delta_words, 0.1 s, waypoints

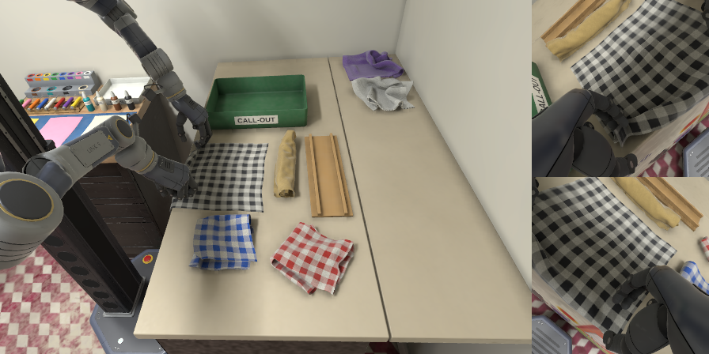R -278 606 585, -23 97 9, 97 21 15, 37, tips 15 21 124, 24 73 126, 6 73 125, -10 40 66, -21 39 59. L -268 606 801, -23 97 -7, -95 -21 24, 37, tips 15 -21 124, 24 -72 125, 6 -73 126, -10 -40 66, -21 -39 59. Base. Camera 641, -5 70 72, 100 7 0

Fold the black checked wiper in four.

R left 1 tipaway 0 open 1t500500500i500500500m500500500r500499500l500500499 L left 1 tipaway 0 open 1t500501500i500499501m500501500r500500500l500500499 B500500500
